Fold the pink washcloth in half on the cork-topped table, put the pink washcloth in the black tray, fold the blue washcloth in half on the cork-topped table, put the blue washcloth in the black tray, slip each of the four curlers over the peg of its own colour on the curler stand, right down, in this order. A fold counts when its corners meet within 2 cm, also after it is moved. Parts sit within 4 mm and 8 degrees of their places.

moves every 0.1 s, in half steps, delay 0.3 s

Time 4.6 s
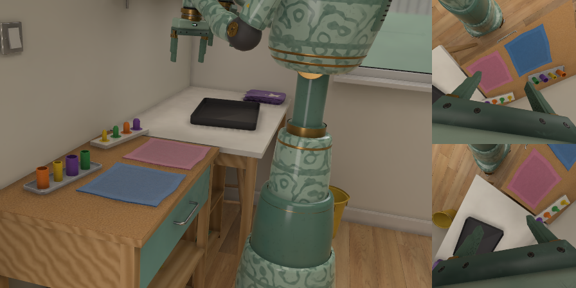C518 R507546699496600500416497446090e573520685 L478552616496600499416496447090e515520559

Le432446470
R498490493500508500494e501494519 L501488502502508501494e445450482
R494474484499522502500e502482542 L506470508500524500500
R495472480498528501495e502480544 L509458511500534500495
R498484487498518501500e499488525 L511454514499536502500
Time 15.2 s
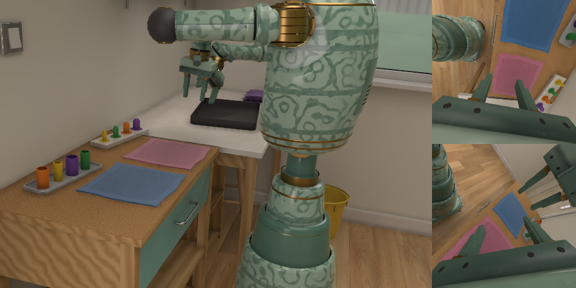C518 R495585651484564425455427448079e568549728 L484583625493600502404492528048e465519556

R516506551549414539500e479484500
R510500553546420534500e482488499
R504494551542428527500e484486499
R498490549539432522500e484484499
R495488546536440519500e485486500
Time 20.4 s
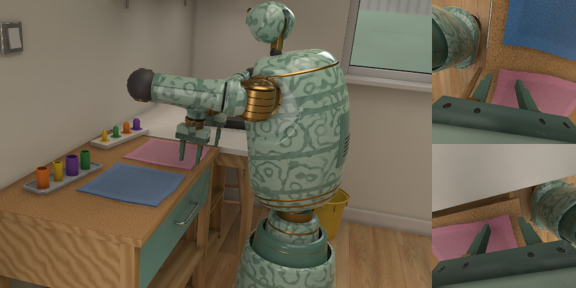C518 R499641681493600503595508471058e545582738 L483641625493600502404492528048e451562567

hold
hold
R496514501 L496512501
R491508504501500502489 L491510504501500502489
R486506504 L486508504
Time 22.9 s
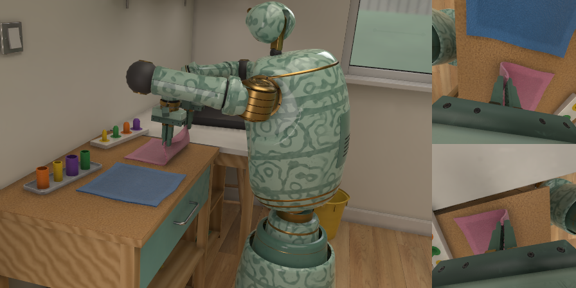C518 R476626687498600501596502471004e533572734 L461627632498600501404498529006e451555563

R463520512 L463520514
R482512505 L483510508
hold
hold
R502500501
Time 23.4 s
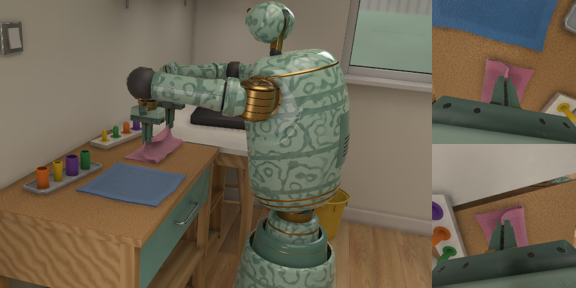C518 R460629692501600500596499471004e524575726 L444630638500600500404500529004e451561568

hold
hold
R488514507 L487514502
R473528513 L474528505
R467536513 L467538507
R468536516 L466538509
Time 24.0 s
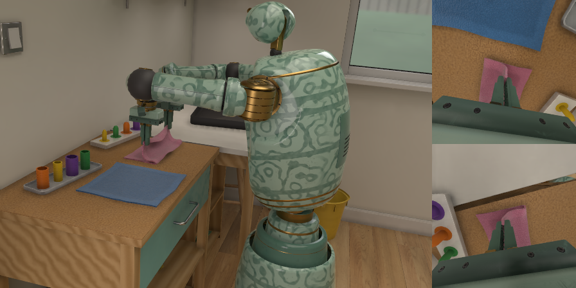C518 R459630692500600501596500471004e523575726 L443631638500600500404499529004e451561568

R474532511 L472532509
R479526506499498502534 L479524506500500500534
R488510505 L489510503
R496496501502500501540 L496496501500500500540
R498486501502502501526 L498484501501500502526
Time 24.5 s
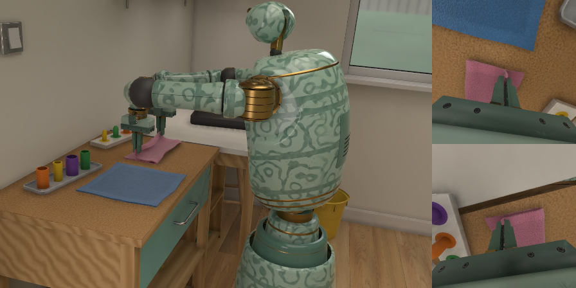C518 R451639696501600500596499471004e519581721 L435640640500600500404500529004e452568572

R496482501 L495480503
R491476504 L491476502500500500500
R488472505500500500492 L489474503500500500492
R484470504 L486470504500500500500
R482470503 L484470506
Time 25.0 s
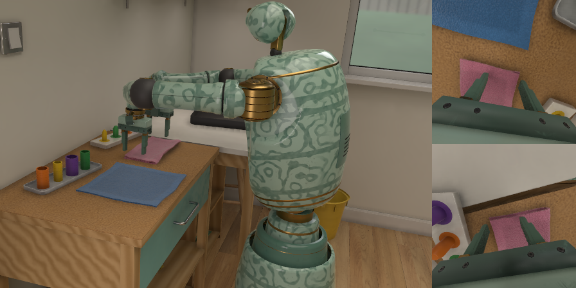C518 R449639697500600501596500471064e518581719 L433639640499600501404499529064e452568572

R489480503 L489480503
R498492501
hold
hold
hold
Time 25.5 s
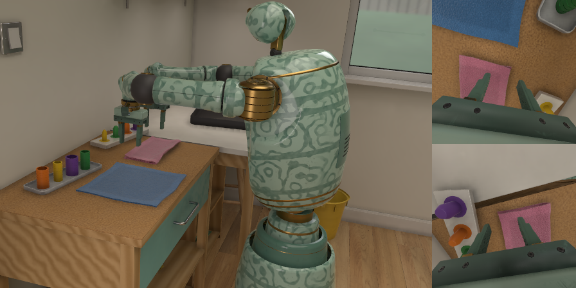C518 R445632698500600501596500471056e515577717 L429632641500600500404500529056e452565574

hold
R499516498497500495492 L499516502497500495492
R497534497496500491486 L497534503497500489487
R497542497497498489500 L496542505497500489500
R497538497498498491500 L497540503496500491500
R499532498499500496500 L501532502
R500526500 L502526501
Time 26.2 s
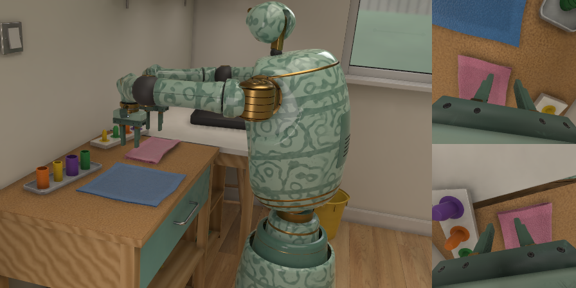C518 R445634697503600499596497471042e513578714 L429635642503600499404503529043e453568577

R500522500 L501522498
R502518501 L501520498
R506512500 L504512499
R509508498500500500491 L507508496500500500490
R511508497 L512508495
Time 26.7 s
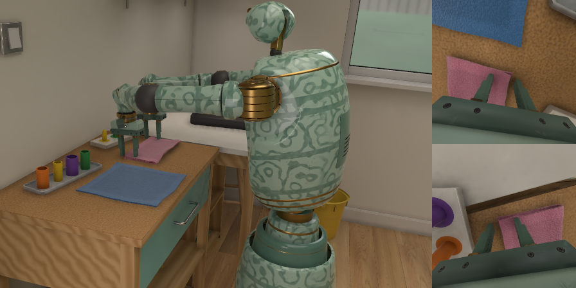C518 R444644697508600498595491472042e511582709 L428645642508600498405509529043e454574580

R513508498500500500487 L510508495499500502490
R511508497 L509510496
R509510496500500500490 L509510496500500500490
R514510496 L512510495
R513510498501500498492 L510512495500500500493
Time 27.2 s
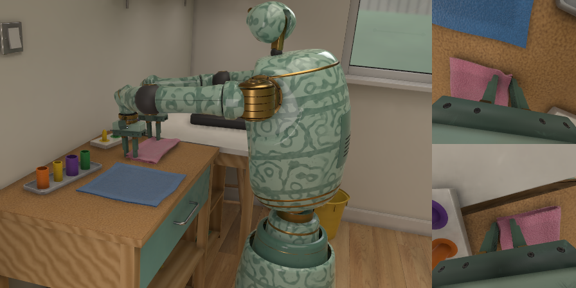C518 R446644696508600498596492472024e512583711 L430645642508600498405508529024e454574579

R513510498501500498492 L512510495498500499493
R511512499501500498495 L506510495
R509510498499500498495
R508512500 L505506497
R508506500 L505498497
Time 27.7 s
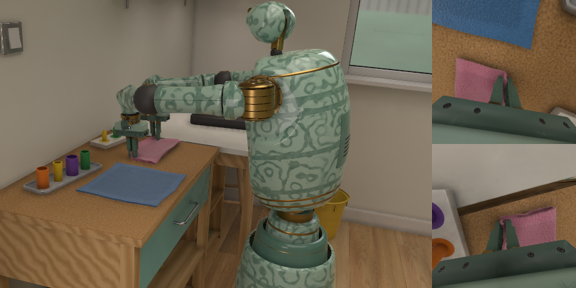C518 R447644696507600498596492472010e514583713 L432645641508600498405508529007e453574578

R510498501 L505492497
R508500502501500498490 L505492497500500500500
hold
hold
hold
